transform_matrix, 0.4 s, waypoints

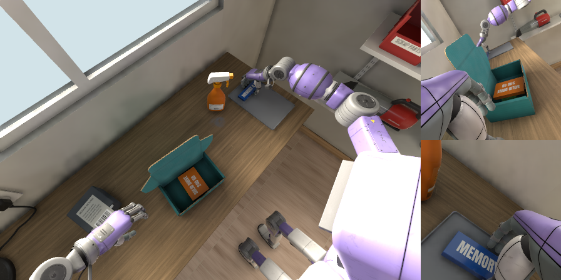R 694 -358 824, 0 0 -100, 99 14 0, 54, tips 15 13 125, 21 81 125, 4 82 125, -13 82 122. L 491 359 938, -6 -24 -97, -32 92 -21, 44, tips 15 -17 124, 21 -76 125, 4 -77 125, -12 -77 121. Base. Camera 359 191 1577, 30 -27 -92, -64 -77 1
right matrix: -0.145 0.989 -0.002 0.694 0.989 0.145 0.001 -0.358 0.001 -0.002 -1.000 0.824; gripper: 0.054; thumb: 0.015 0.013 0.125; index: 0.021 0.081 0.125; middle: 0.004 0.082 0.125; ring: -0.013 0.082 0.122
left matrix: -0.944 -0.324 -0.065 0.491 -0.300 0.923 -0.242 0.359 0.138 -0.209 -0.968 0.938; gripper: 0.044; thumb: 0.015 -0.017 0.124; index: 0.021 -0.076 0.125; middle: 0.004 -0.077 0.125; ring: -0.012 -0.077 0.121
base: 0.000 0.000 0.000

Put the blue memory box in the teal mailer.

right matrix: -0.151 0.989 0.001 0.694 0.989 0.151 0.002 -0.358 0.002 0.001 -1.000 0.820; gripper: 0.039; thumb: 0.015 0.020 0.125; index: 0.021 0.073 0.125; middle: 0.004 0.073 0.125; ring: -0.013 0.072 0.122
left matrix: -0.944 -0.323 -0.064 0.491 -0.300 0.923 -0.242 0.358 0.137 -0.209 -0.968 0.938
